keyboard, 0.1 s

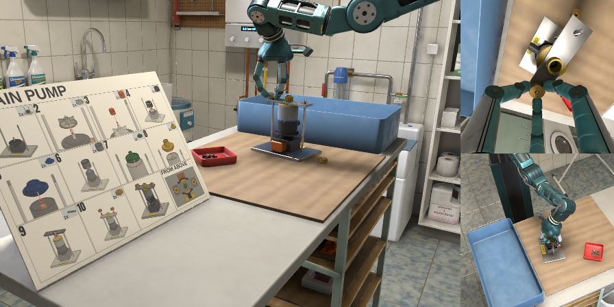R 130 195 1267, 0 100 0, -65 0 -76, 26, tips 0 -22 152, 19 11 152, -19 11 153. Base. Camera 371, 1 29 96, 100 -2 0

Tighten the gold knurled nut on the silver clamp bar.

> z4 thumb 0 -2 0 middle -1 1 0
